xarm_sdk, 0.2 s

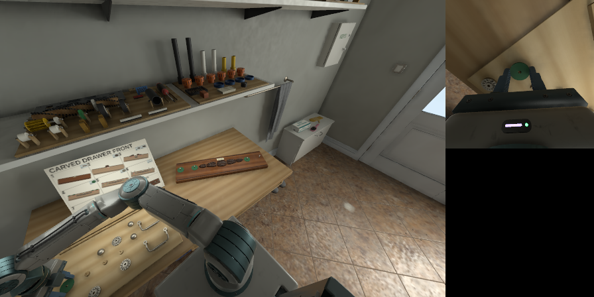R 426 476 28, 0 0 -100, 82 -57 0, 39. Base. Camera -14 94 767, 55 -50 -67, -67 -74 0
arm.set_servo_cartesian([426.3, 475.8, 28.2, -179.9, 0.1, 55.2])
arm.set_gripper_position(303)
base.move(0.0, 0.0, 0.0)

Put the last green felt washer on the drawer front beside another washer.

arm.set_servo_cartesian([426.3, 475.9, 34.1, -179.9, 0.1, 55.2])
arm.set_gripper_position(216)
